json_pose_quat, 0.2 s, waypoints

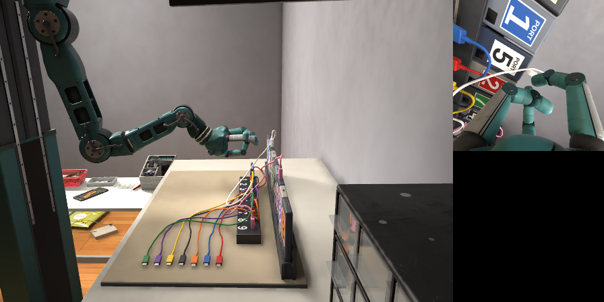R 599 175 159, 96 25 -10, 10 3 99, 21, tips 0 28 106, 12 7 138, -12 7 138. Base. Camera 759 -858 436, -23 93 -27, 97 24 -3
{"arm": {"position": [0.599, 0.175, 0.159], "rotation": [0.409, 0.452, 0.589, 0.530], "gripper": 0.021, "thumb": [0.000, 0.028, 0.106], "index": [0.012, 0.007, 0.138], "middle": [-0.012, 0.007, 0.138]}, "base": [0.000, 0.000, 0.000]}

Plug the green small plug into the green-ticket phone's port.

{"arm": {"position": [0.569, 0.160, 0.167], "rotation": [0.429, 0.416, 0.613, 0.517], "gripper": 0.019, "thumb": [0.000, 0.029, 0.104], "index": [0.011, 0.006, 0.139], "middle": [-0.011, 0.006, 0.139]}}
